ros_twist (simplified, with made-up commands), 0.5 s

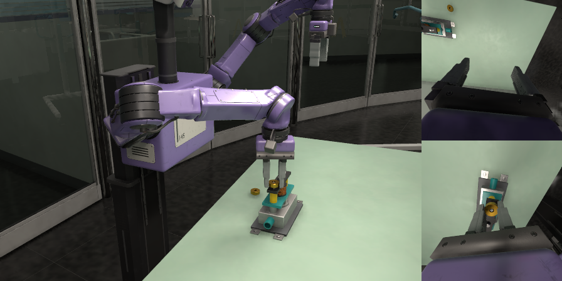R 475 -158 134, 0 0 -100, -92 -39 0, 27. L 475 242 393, 0 0 -100, 0 100 0, 94. Base. Camera 793 -1079 609, -45 82 -35, 88 47 -3

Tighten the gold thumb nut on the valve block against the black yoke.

right_twist: {linear: {x: -0.001, y: 0.001, z: -0.001}, angular: {x: 0.01, y: 0.00, z: -2.08}}
right_gripper: {position: 0.023}
left_twist: {linear: {x: 0.000, y: 0.000, z: 0.000}, angular: {x: 0.00, y: 0.00, z: 0.00}}
left_gripper: {position: 0.094}
cmd_vel: {linear: {x: 0.000, y: 0.000}, angular: {z: 0.000}}
